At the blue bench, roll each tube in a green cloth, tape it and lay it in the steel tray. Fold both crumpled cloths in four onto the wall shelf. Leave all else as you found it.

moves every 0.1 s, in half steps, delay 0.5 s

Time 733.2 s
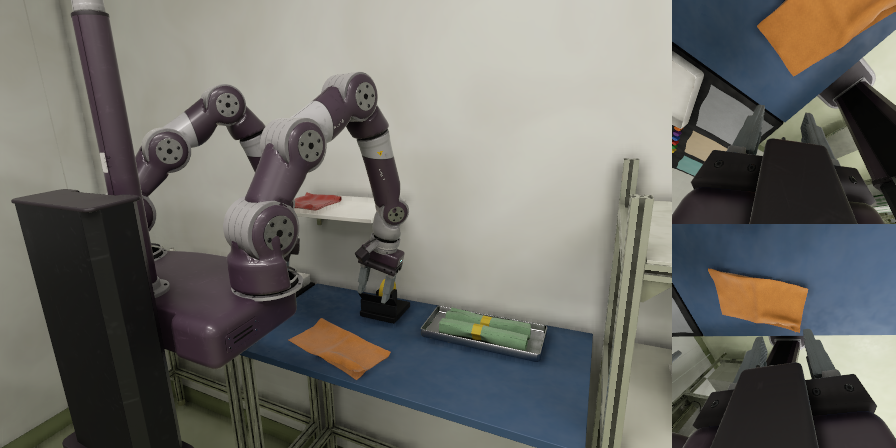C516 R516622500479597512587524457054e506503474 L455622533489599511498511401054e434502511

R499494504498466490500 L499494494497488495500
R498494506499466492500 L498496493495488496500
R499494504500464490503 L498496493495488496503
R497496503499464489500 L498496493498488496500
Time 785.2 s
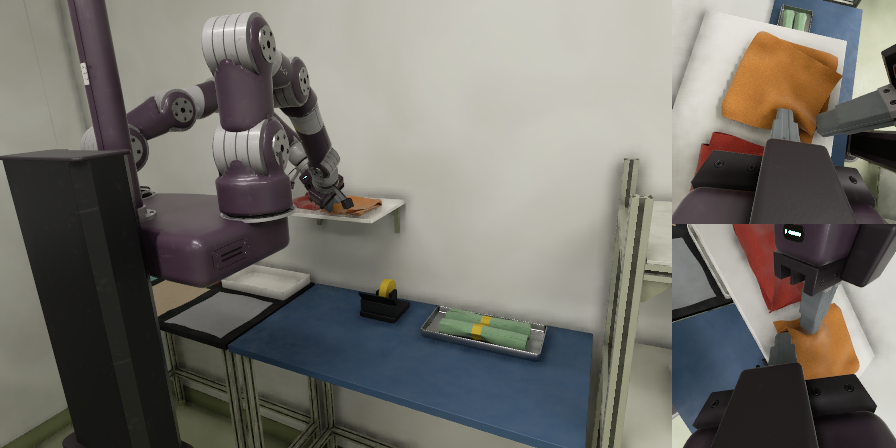C516 R489580562498569572566446553000e475493471 L496581574556579476453506412000e428496543

R560494464477506471500
R560502464477508468500
R562508465477510468500e510472536 Le502506501
R559510468478510470500
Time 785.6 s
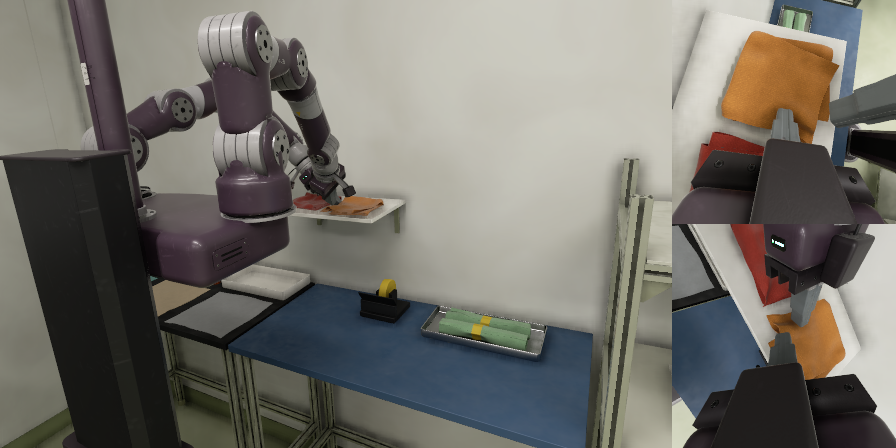C516 R494574558505575566561445557000e475483471 L496581574556579476453506412000e428496543

R548512475483508473500
R535512479488506480500
R520506488
hold
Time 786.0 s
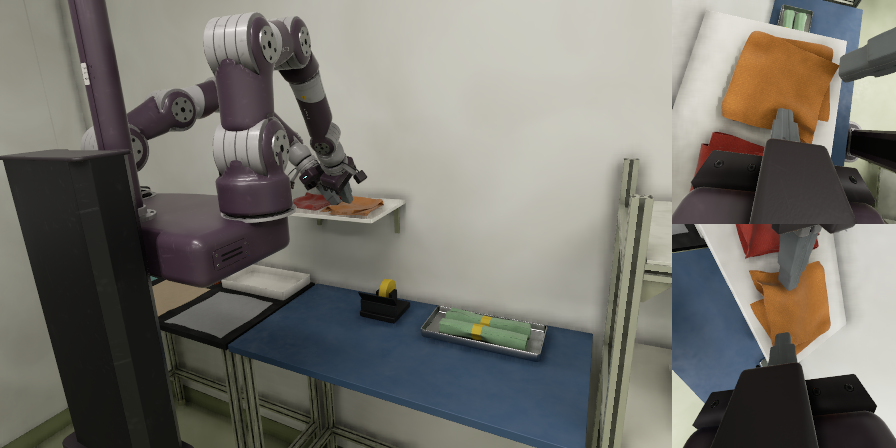C516 R506573551523581554553443563000e477477473 L496581574556579476454506412000e428495543

R500500497498500499500
Re505492517 Le502508501
hold
hold
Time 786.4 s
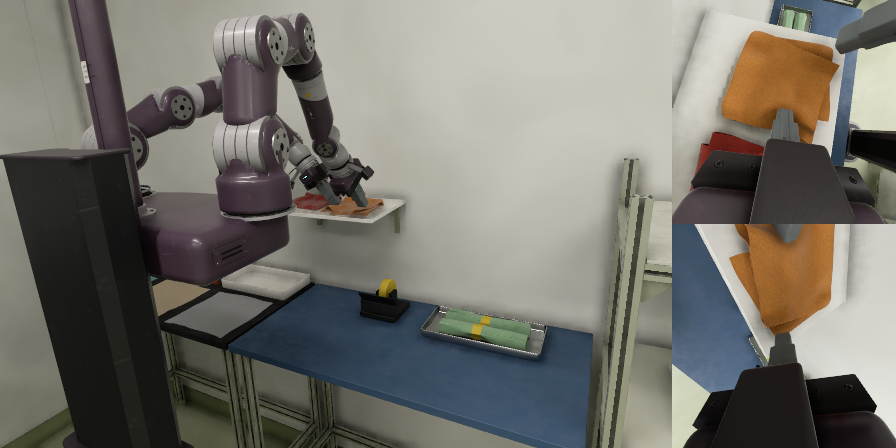C516 R515576547538581544547442567000e479474479 L496581574556579476453506412000e428495543

hold
R511502499
R522508502
R520514503
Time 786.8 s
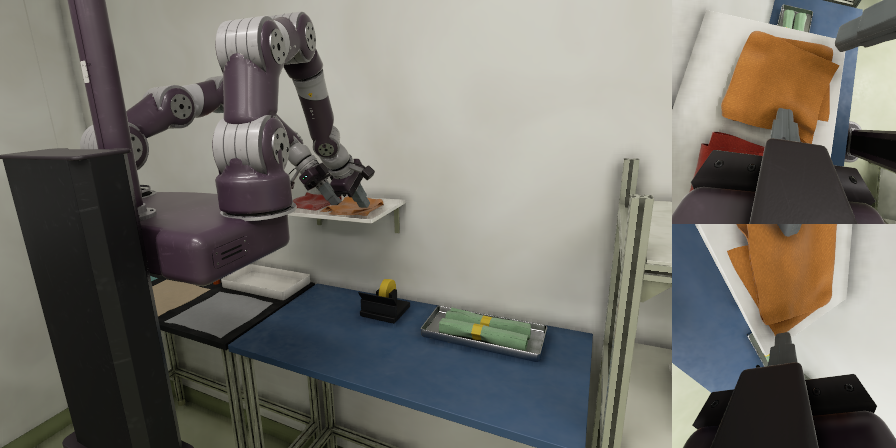C516 R516576547539581544546442567000e479473481 L496581574556579476453506412000e428496542

R515514504
R507518501
R503520500
R500512500
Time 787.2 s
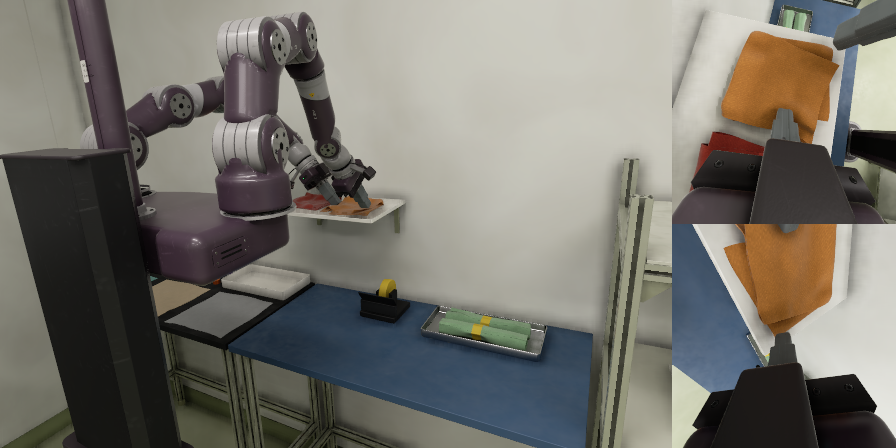C516 R517577547539581544546442567000e480474481 L496581574556579476453506412000e428496542

hold
hold
hold
R498502499
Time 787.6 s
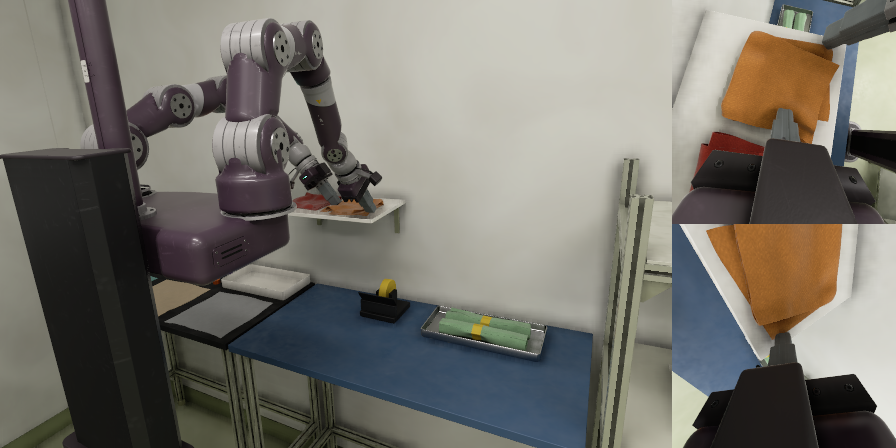C516 R520581548538581543547442567000e482477483 L496581574556579476453506412000e428496542

R498504499
hold
hold
R500502497
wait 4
R498502499
R497502503
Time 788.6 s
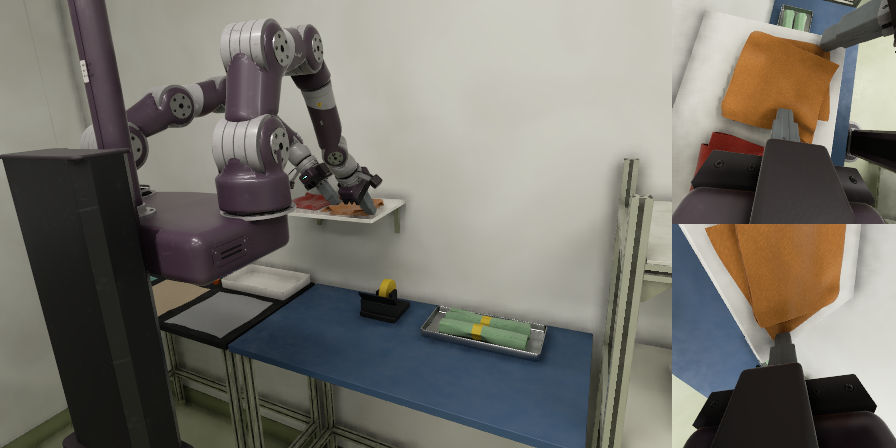C516 R520582548539581544546442567000e482479483 L496581574556579476453506412000e428496542

R498502506
R498502506
R498502506
R498502506
R497502507
R497502507
R497502507
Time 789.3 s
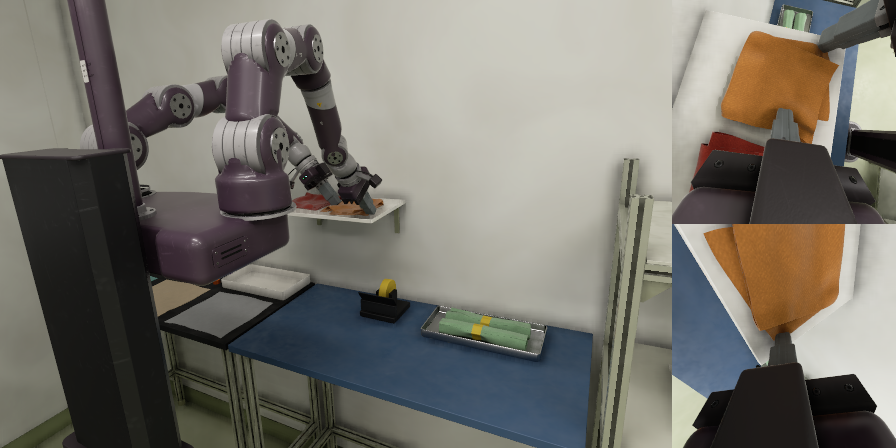C516 R520582549539581544546442567000e482479484 L496581574556579476453506412000e428496542

R498502506
R496502505
R498502506
R497502507
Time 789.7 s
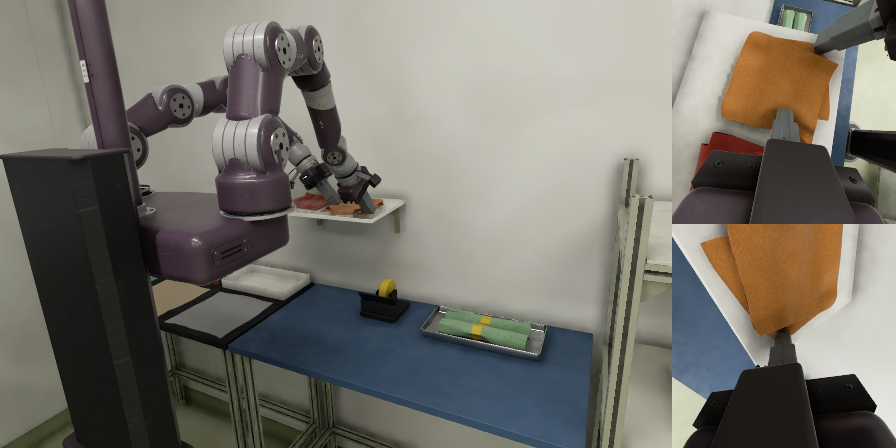C516 R520582551539581544547442567000e482479486 L496581574556579476453506412000e428496542

R497502507
hold
R499502502
hold
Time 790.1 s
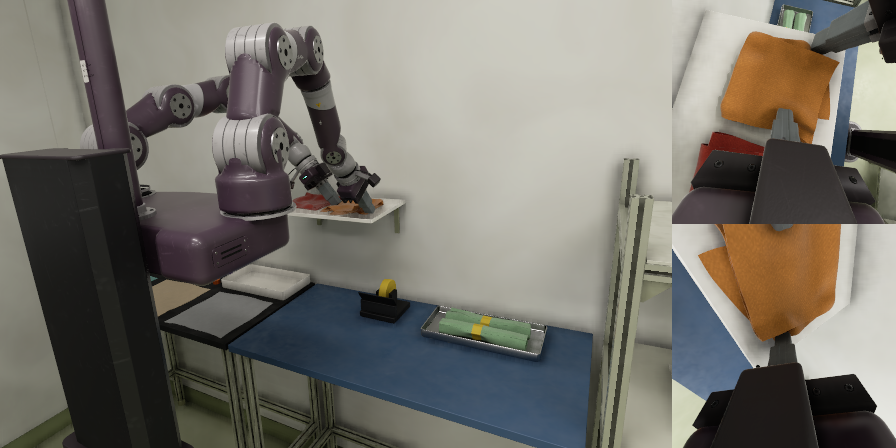C516 R519582552539581544546442567000e482479487 L496581574556579476453506412000e428496542

hold
hold
R501494493 L498492499
R501484486501500498510 L496484499500500503510
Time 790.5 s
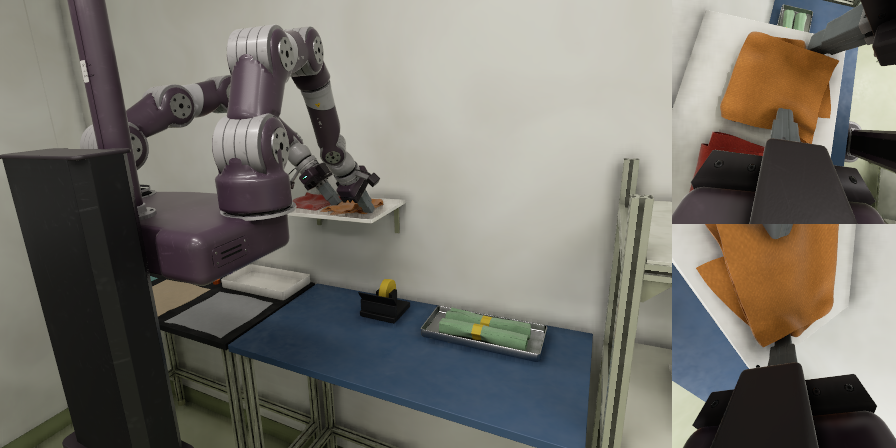C516 R519582554539581544546442567000e482479488 L496581574556579476453506412000e428496542

R498474480508498493506 L494480498501500506507
R492470475514494488508 L493480492504502508505
R485472470521492484500 L490486487504504514500
R484476469525492479503 L490490484506504518507
R484482472526492477500 L491494485506504518500
R485488477523490478500e483526458 L493498489505504517500e508500493
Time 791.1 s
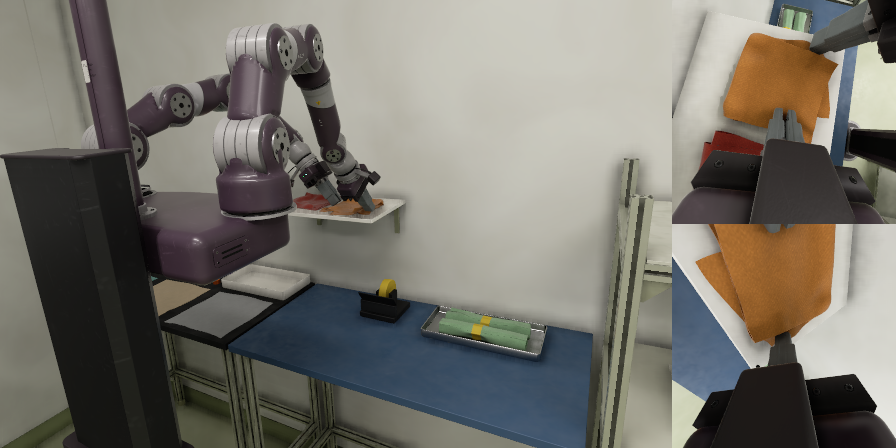C516 R519579552540579546545440566005e481478484 L496578575554580476453505412004e428494542

R484496482513488474500e489512488 L495500493503502513500e509506492
R484500485502490468504e491504511 L497502497501500506505e501506496
R484500485498492465500e490504522 L497500497e500504500
R480500487498492465500e490506528 Le502500504
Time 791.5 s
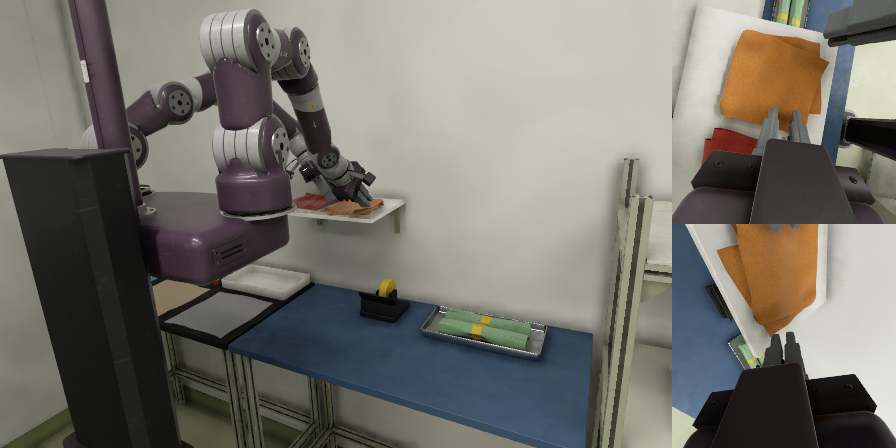C516 R517574547546566559533425558008e476481472 L494576572546586478451503413018e429491540

R477502487498492465500e489512530
R479504488496492463504e488518534 L497498495499500502505e502502501
R482504491496492463500e487522538 Le502506501
R482506493495492465500e487526536 L500498497
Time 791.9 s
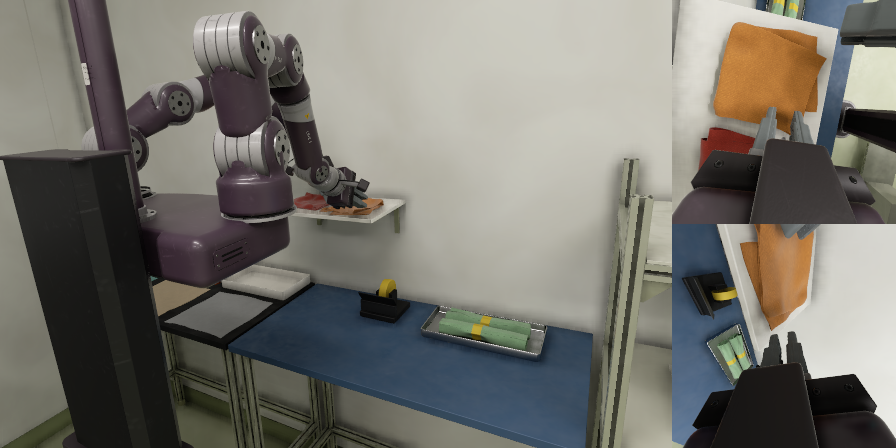C516 R514573543553551568512416553012e473485467 L493577571539589478450501414023e431491538

R484504497495492465500e488530531 L500498497
R486502502493492464503 L498498496498500499503
R487504500489496466500
R490504500485498467500
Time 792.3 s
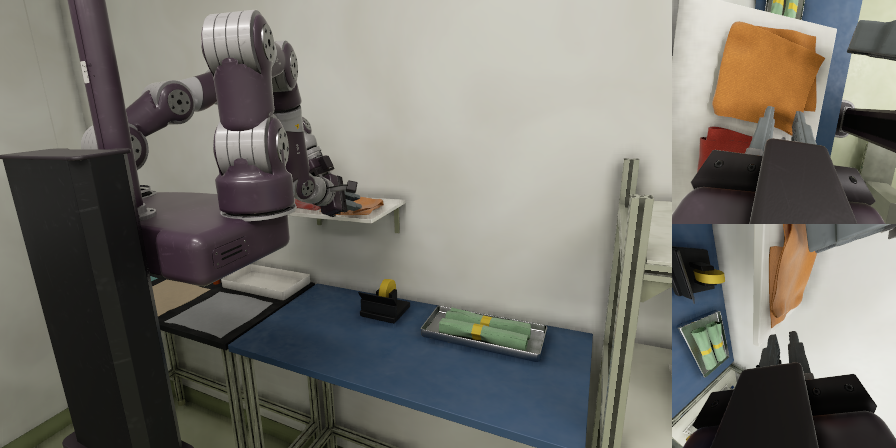C516 R509573541560538571487417555016e470487473 L493576571539589478450500414028e431491538

R489504501484498469500 L500500497
R490504502483498471503 L500500497500500500503
R489504501481498469500 L500500497
R489504501482498468500 L498500496
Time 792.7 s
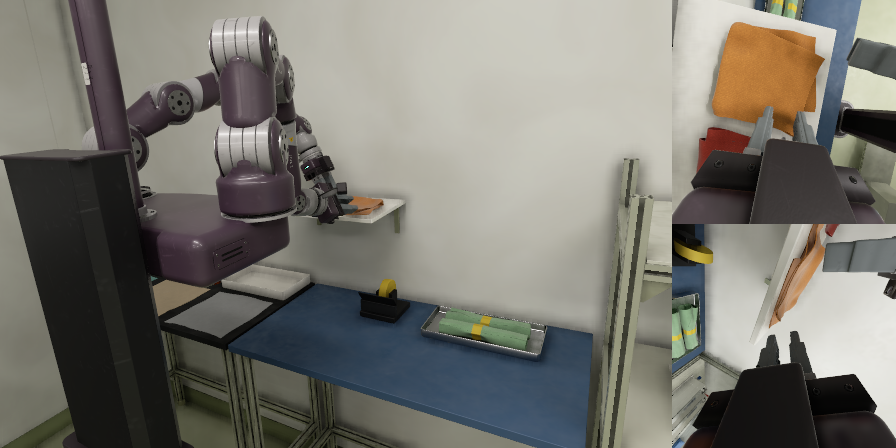C516 R506574542563525573463427557019e468492479 L493577571539589477450500414031e431491538

R490504502484498469500 L498500496
R490504502484500469500
R492502501486500476500 L500500497
R494500501491498482503
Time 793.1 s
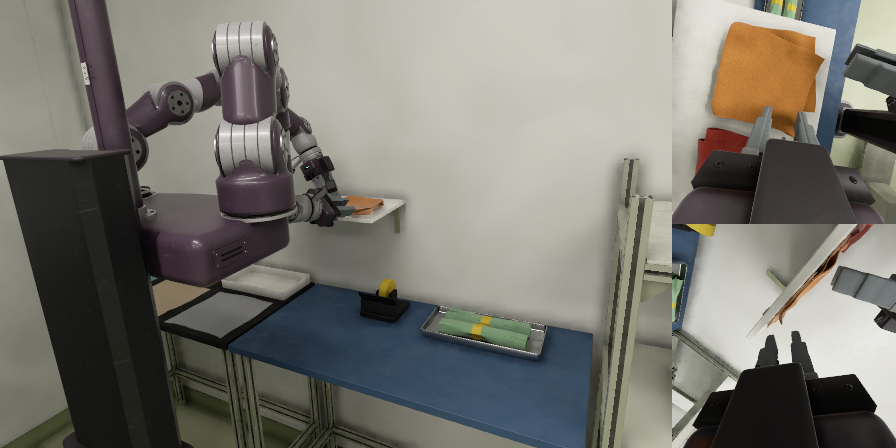C516 R504575542567519571448445565022e465496483 L493577571539589477450500414034e431491538

R496500499495498491500
hold
hold
hold
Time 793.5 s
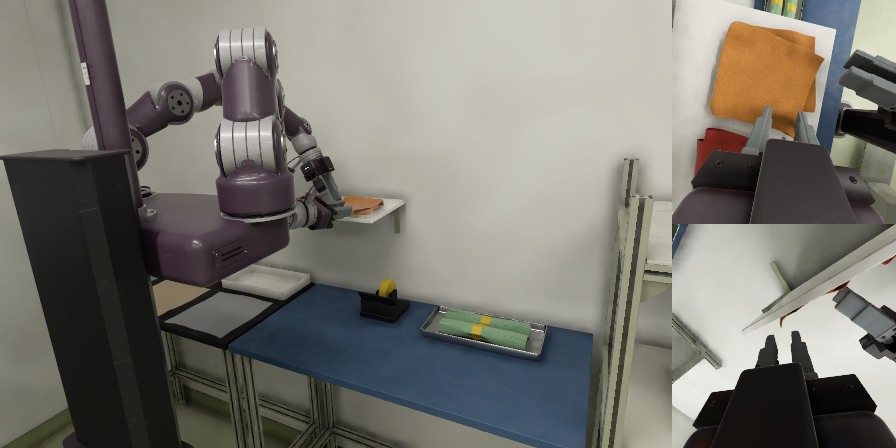C516 R502576543571512570437467570022e462501486 L493577570539589477450500414034e431491538

hold
hold
R506498502 L498500499
R509496508 L498502499
R516494513498502499500 L500504497
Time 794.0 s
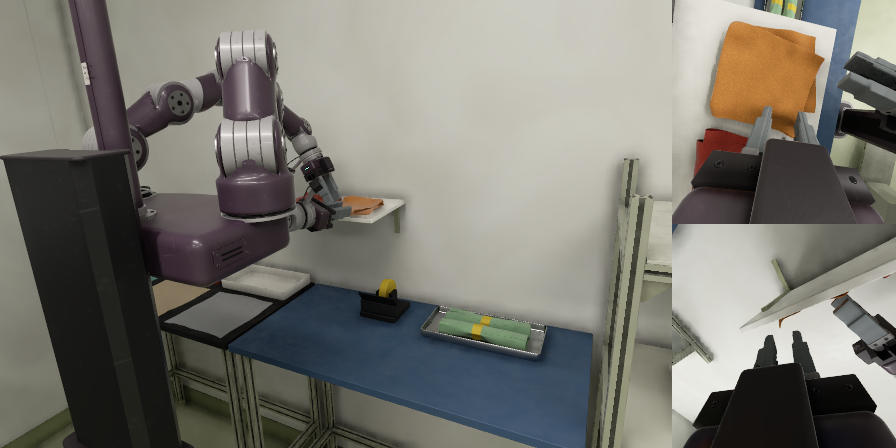C516 R502576543571511570434473570025e461503487 L493577570539589477450500414034e431492538

R519494518 L498504496
R521496519500502497500 L498506496
R521498519 L498506499
R521500519 L498506499
R519500518 L500504497
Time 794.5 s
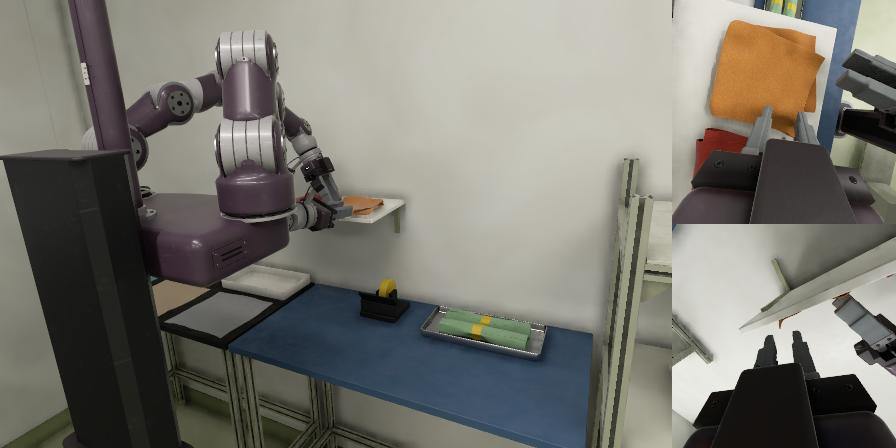C516 R503576545571511570434473570025e462503488 L493578571539589477450500414034e431492538

R516502513 L500504497
R511500509 L500502497
R506500502
hold
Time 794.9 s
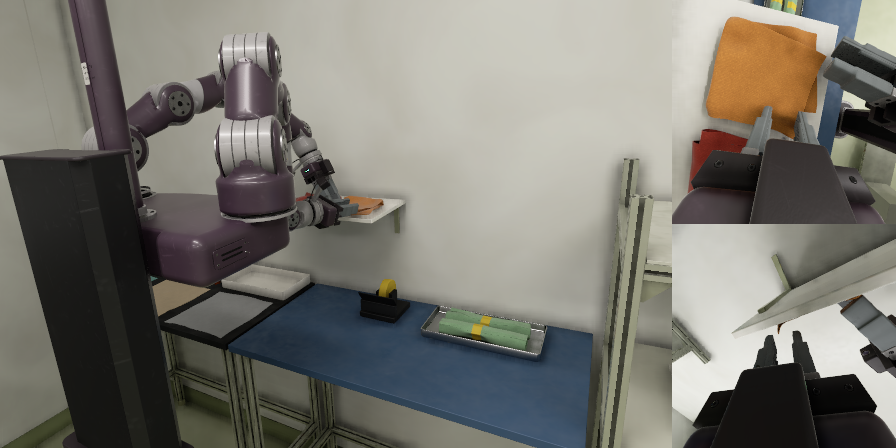C516 R508576549572510569435474572025e465504489 L493579570539589477450500414034e431493538

hold
hold
hold
R500500497
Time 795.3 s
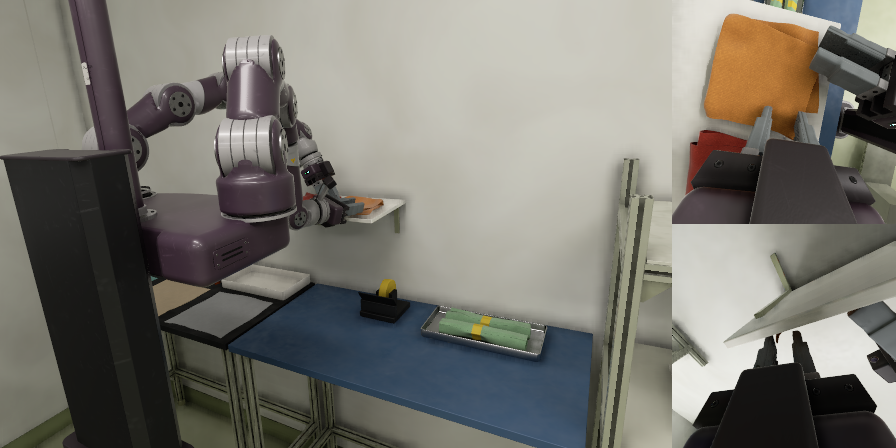C516 R511576553572510569435474572025e467505491 L493580570539589477450500414034e431493539

R501502498502502504500
R501504498
R501504498
R500504497
R498504499
R498504499
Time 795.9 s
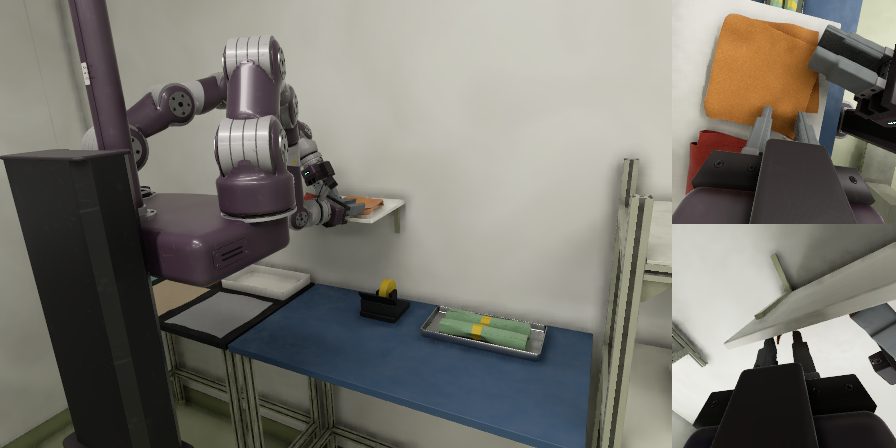C516 R512577553572510569436473572025e468505491 L493580570539589477450500414034e431493539

R500504497
R500498497
hold
hold
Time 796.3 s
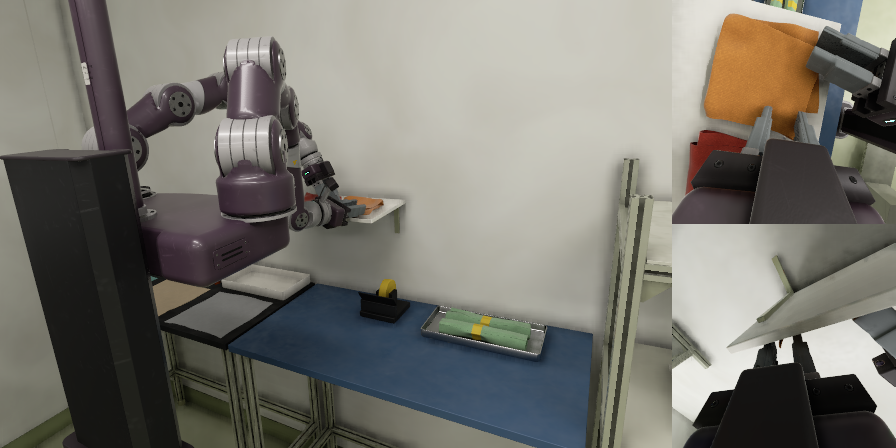C516 R512578553572511568436473572025e468506491 L493580570539589477450500414034e431493539

hold
hold
hold
R497498497500500500493
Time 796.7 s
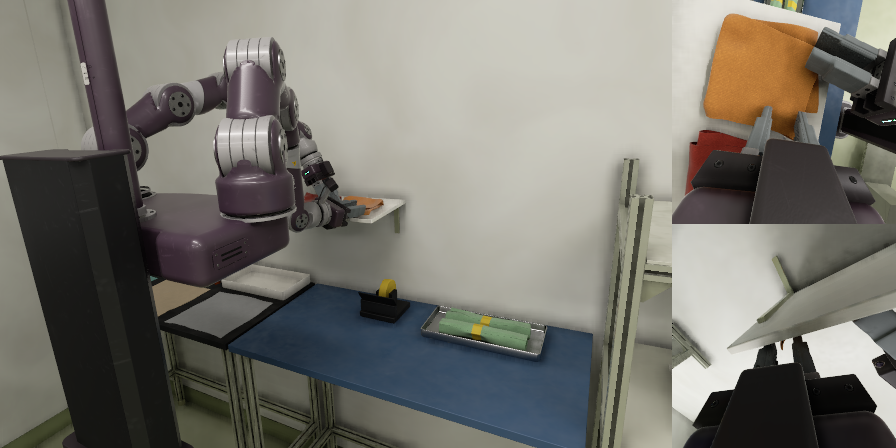C516 R512578553572510568436473572025e468506491 L493580570539589477450500414034e431493539

hold
R500496497 L500500497
hold
R500498497500500500492
L497500497
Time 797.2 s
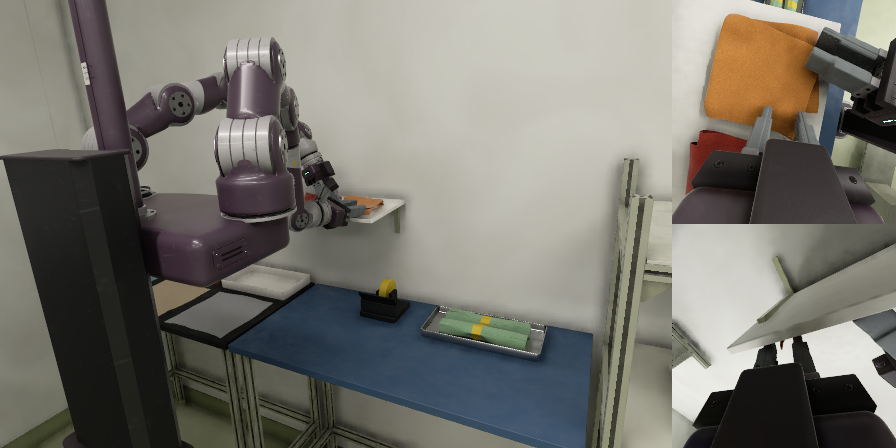C516 R512578553572511568436473572025e468506491 L493580570539589477450500414034e431493539

R498500499500500500496
L498500499
hold
L500500497
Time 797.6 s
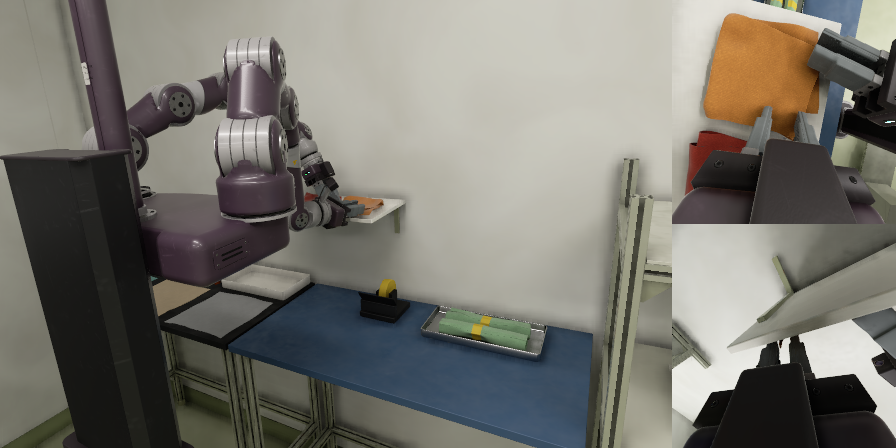C516 R512578553572511568436473572010e468506491 L493581570539589477450500414034e431494539

R500498497500500500495
hold
hold
hold
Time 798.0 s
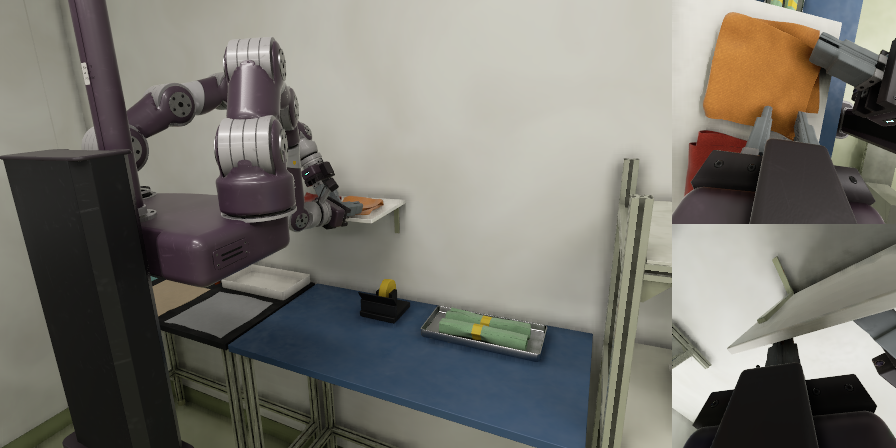C516 R512578553572511568436473572003e468506491 L493581570539589477450500414034e431494539

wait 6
L500502497
hold
L498504499
hold
hold
hold
L500506497
hold
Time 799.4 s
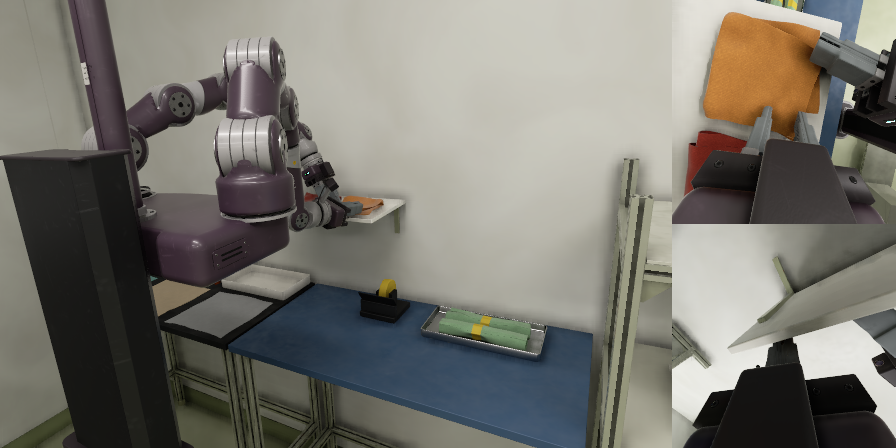C516 R512578553572511568436473572002e468506491 L493581570539589477450500414034e431494539

hold
L500504497
hold
hold
L500504497500500500496
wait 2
L498506496
L498504496500500500496
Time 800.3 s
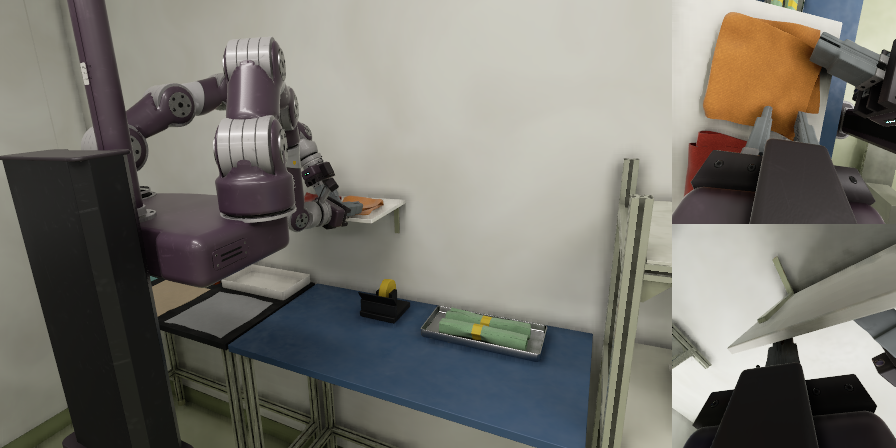C516 R512578553572511568436473572002e468506491 L493581570539589477450500414034e431494539

hold
hold
L498506496
L498506496499500502496
hold
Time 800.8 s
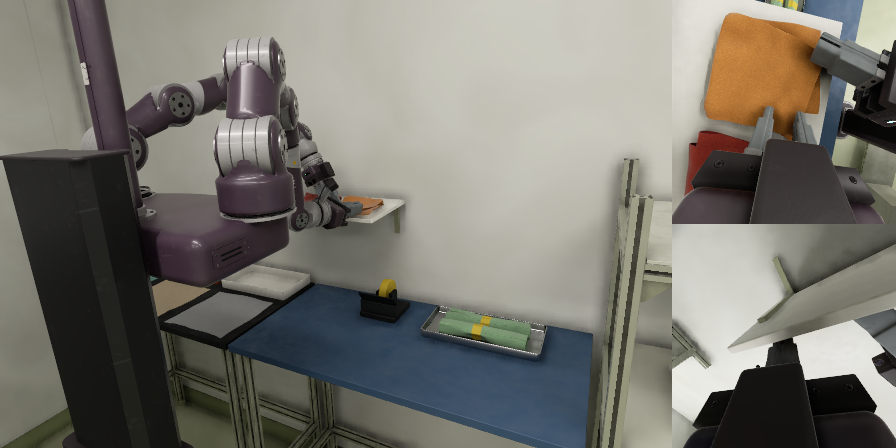C516 R512578553572511568436473572002e468506491 L493581570540589477450500413027e431494539

hold
hold
L498504496500500500495
hold
hold
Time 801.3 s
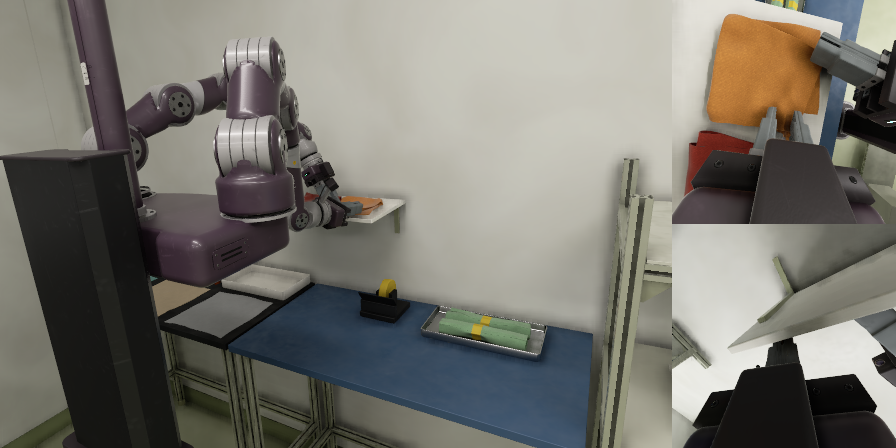C516 R512578552572511568436473572002e468506491 L493581570539589477450500413023e431494539

L498506496
L498506496499500502496
hold
L498504496500500500495
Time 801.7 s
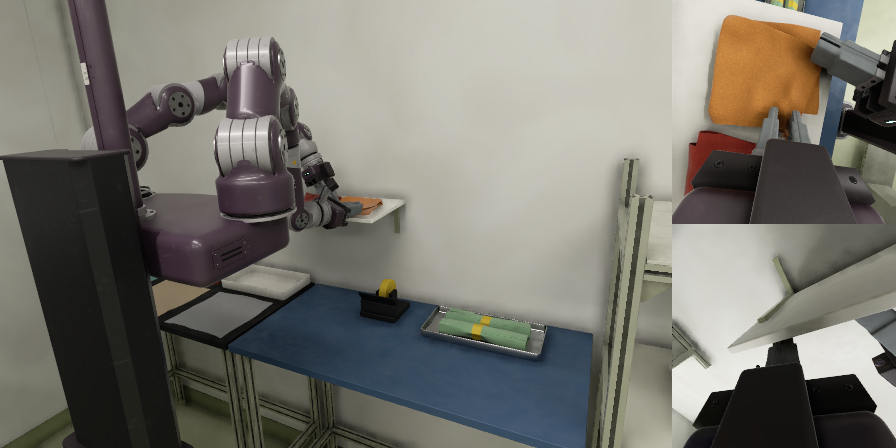C516 R512578553572511568436473572002e468506491 L493581570540589477450500413019e431494539

hold
L497506497499502502497
hold
L497506497500500500497
hold
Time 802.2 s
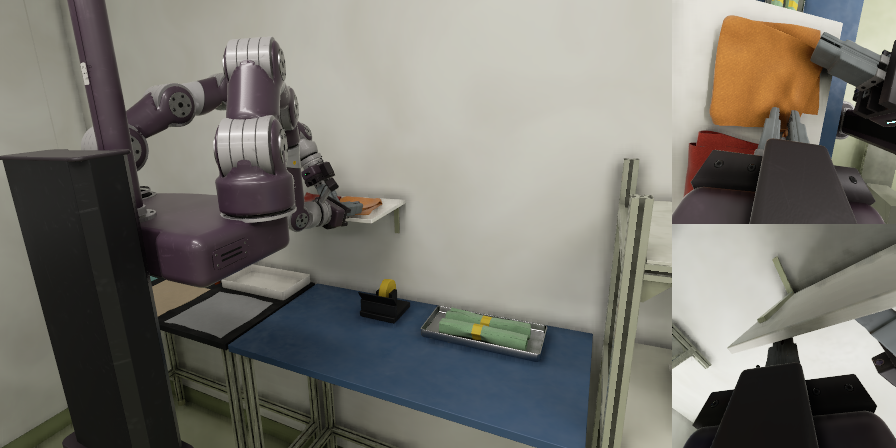C516 R512578553572511568436473572002e468506491 L493581570539589477450500413015e431494539

hold
hold
L497504497
hold
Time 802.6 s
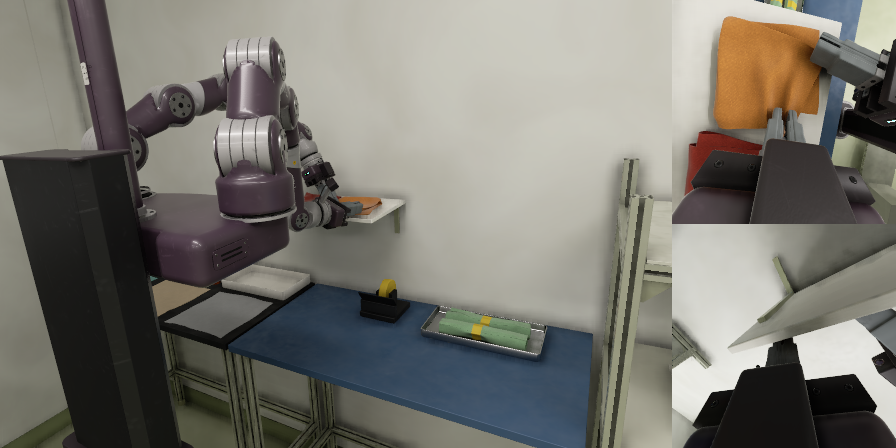C516 R512578552572511568436473572002e468506491 L493581570539589477449500414008e431494539

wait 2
R501496498505500507500 L498502499502500501500
R503492497512500514500 L498500499503500500500
R505488497516500521500 L500494497506500499500
R505484497520500526500 L500490497507498498500
R505484497522500530500 L500488500507498498500
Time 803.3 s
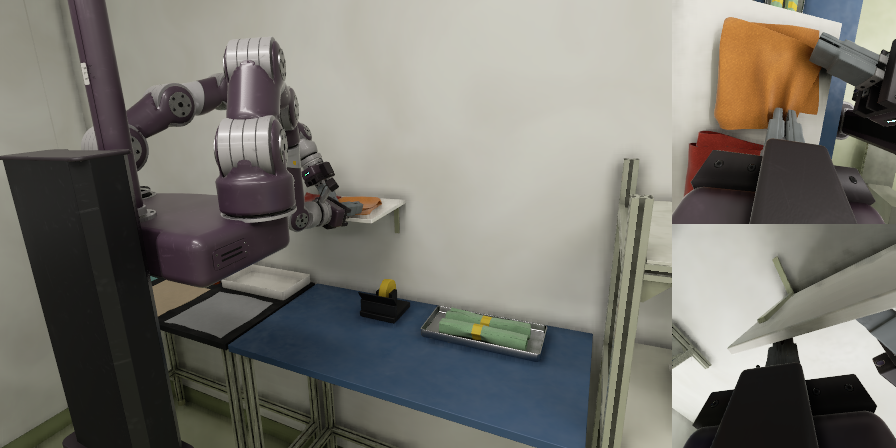C516 R512578553572511568436473572002e468506491 L493581570540589477450500414006e431494539

R506482499523500532500 L500484500507498498500
R507484501523500532500 L500484500508498496500
R507484501521500532500 L500484500508498496500
R509484502518500532500 L500486503508498496500
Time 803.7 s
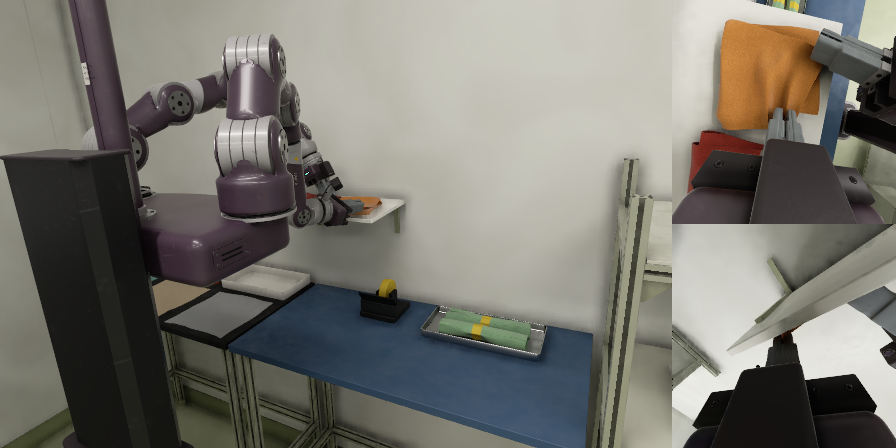C516 R513577553571513570440459569002e469504490 L494580571540589479450502413006e431493538

R510484503516502534500 L502486504509498495500
R511484506516502534500 L503486505511498496500
R509484508515502535500 L502484507511496496500
R511484509515502535500 L502484507509496495500
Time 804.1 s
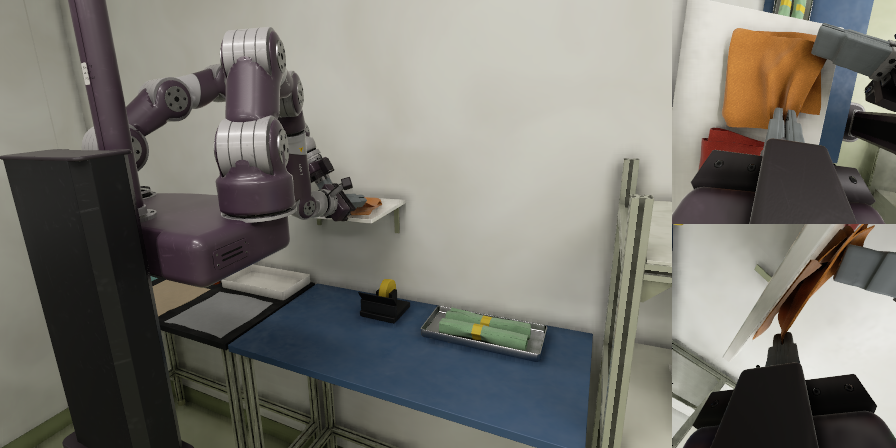C516 R514573553566518573455433559002e472498486 L494577571543589485452509413006e430488536

R512484510515502535500 L504486508511496493490
R511484512514502534500 L505486509512498494500
R511482512515502533500 L504486508511498496500
R513480513510500529500 L504484508511496496500
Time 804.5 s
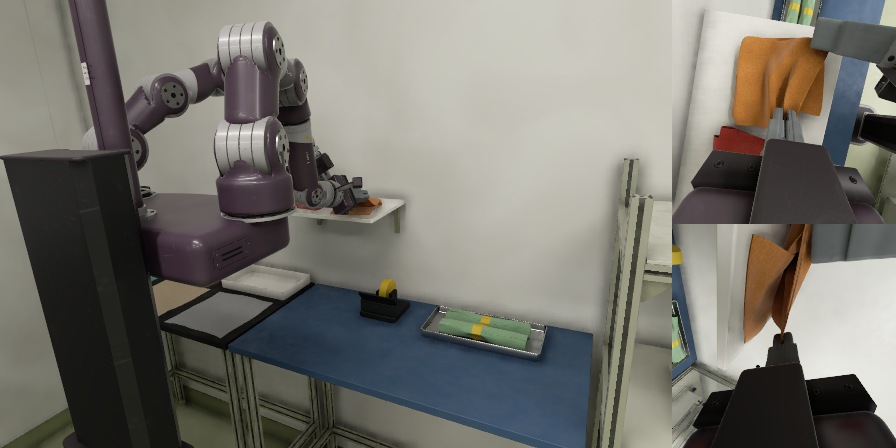C516 R516571554562525574472419551002e474494484 L495575572546588491453516413006e429485535

R513480513505500522500 L502482510511496496500
R513480513502498517500 L502482510511496496500
R513478516500498513500 L502482510511496496500
R515476517500496510500 L504482511511496496500
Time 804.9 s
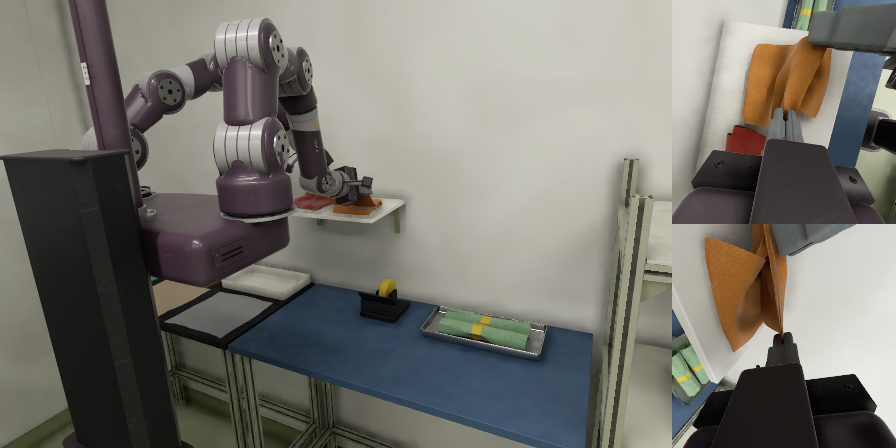C516 R519568557556532576495409542002e476489481 L496572574550587499456524414005e428483533

R516476518498496509500 L503482513511496496500
R516474521497496510500 L504482514511496496500
R516474521497498510500 L504480514513496497500
R516474521500498510500 L504480514513494497500
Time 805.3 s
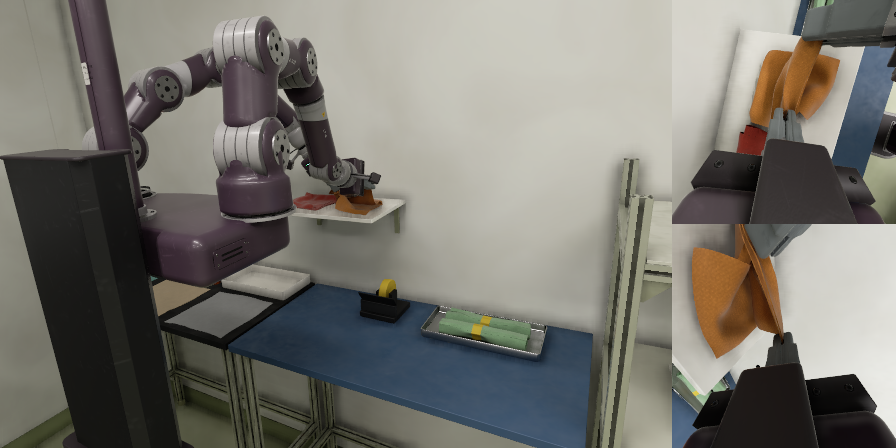C516 R521564561550538578509408538002e479485479 L498569576553585506459532414005e428480531

R516474521500498510500 L502480514510494498500
R513478518498498509500 L501484511508496499500
R510482513499498504500 L501488508507498498500
R506486505500498503500
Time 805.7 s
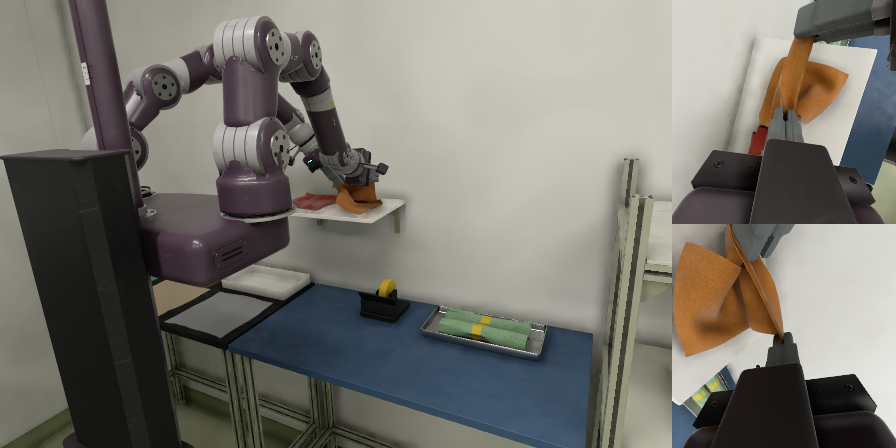C516 R525560566544543579515410541002e481482478 L500565579556582513463539416005e427478529

R503492500 L494498501
R501494498
hold
hold
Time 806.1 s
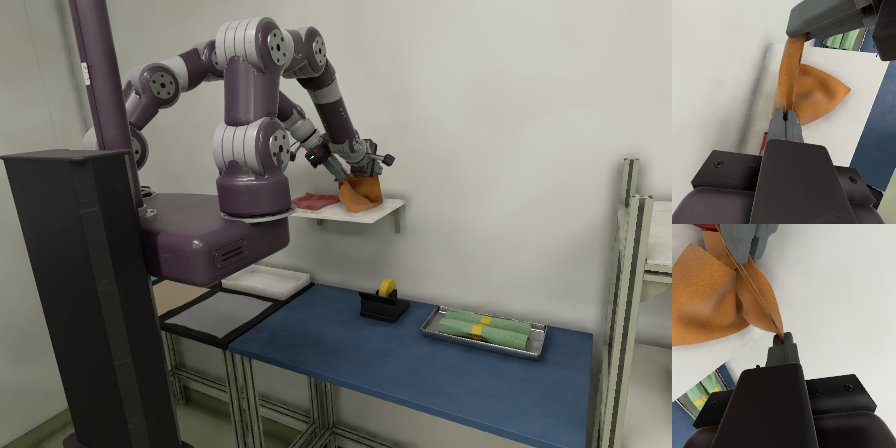C516 R527556570540547579521412542002e483481479 L502561582557579520466546418005e427477528

hold
hold
R498486493501502498500 L495494493
R494474488 L494484485500502503500
R489464478501504498500 L494476475502504501500
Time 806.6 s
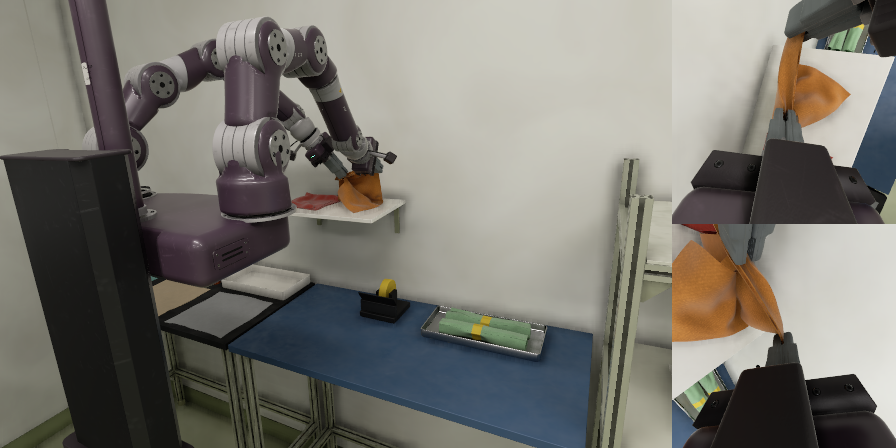C516 R528555571538547579521412542002e484480479 L502560582558579521466547418005e427476528

R484462472 L492474468502504501500
R479466468500502500500 L490480461497504500500
R479472465500504500500e481480469 L489490460493506497500e495490493
R477478461 L487496459491506495500
R477482458498504499500 L485496457491504495500
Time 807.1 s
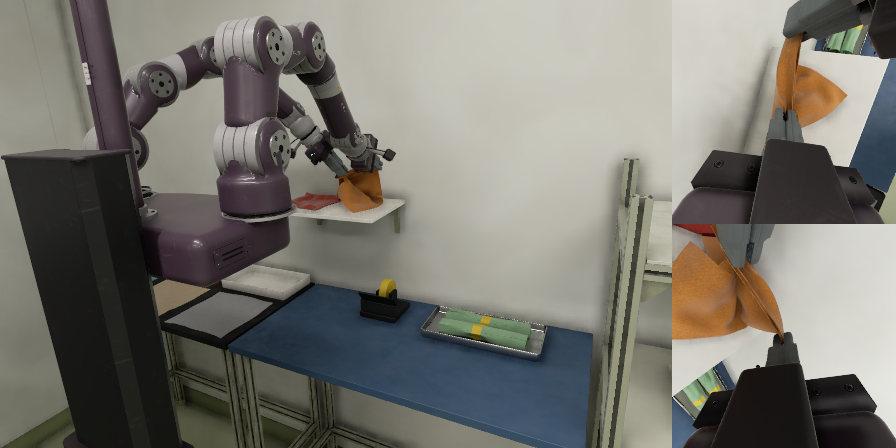C516 R527552569540547579522412542002e482477476 L502557580558579520465547419005e426474526

R475484454e484470475 L482496452491504495500
R474486453500504500500e485468477 L479498450489504494500
R474488453500504500500e487468482 L480498451489506494500
R474494453 L479498452491506495500
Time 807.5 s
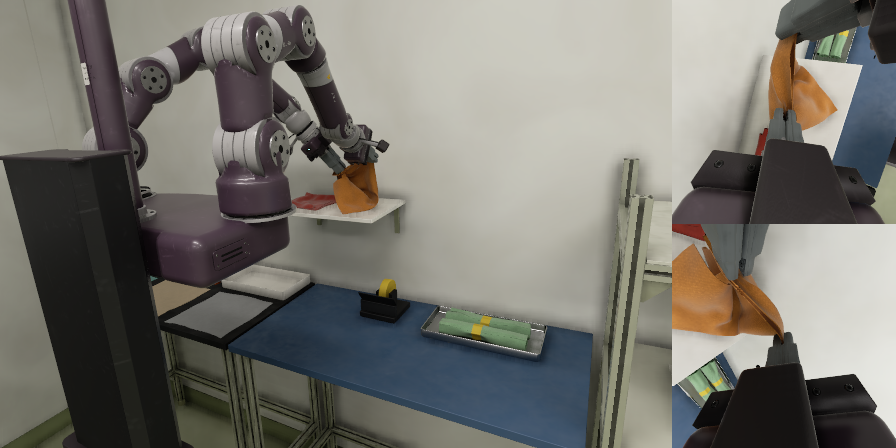C516 R523546562542547578523412541002e478472469 L500554572560578516463544418005e423470522

R474494456 L481500454491504495500
R474496456 L482504452491504495500
R474496456 L480504451491504495500
R474498456 L480506451491504495500
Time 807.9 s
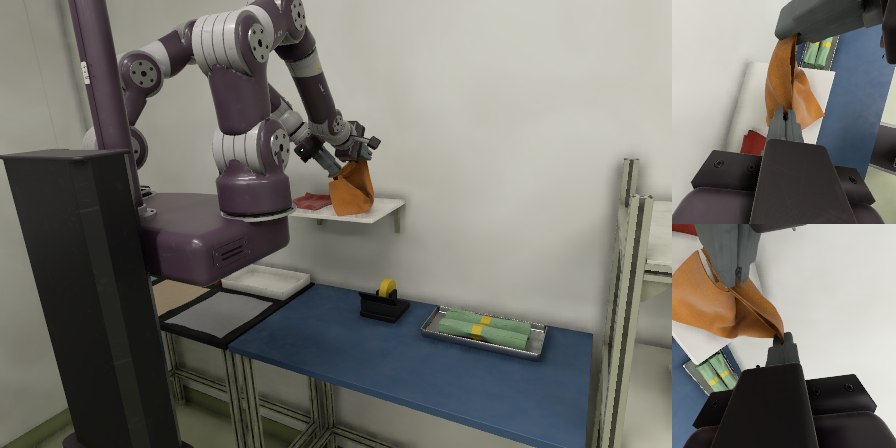C516 R518543553544547577524412540002e476467464 L497554563563577509463541417005e421467520

R474498456 L480508451493506497500
R474496456 L480512451493506497500
R473498457 L480514451490504497500
R474498459 L480514451490504497500
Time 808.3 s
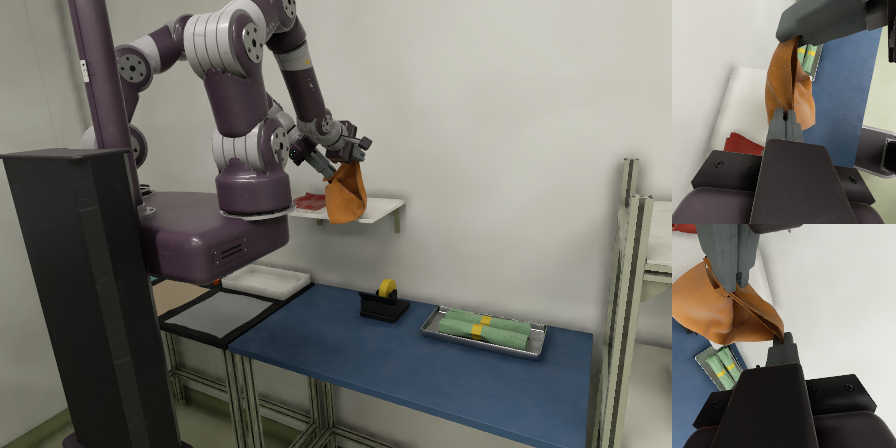C516 R513542544544547576524412540002e472462458 L493555553566575502462537415005e417465516

R479496465 L481512459494504498500
R483496473 L485510470496502499500
R491496485 L491506482
R497496495
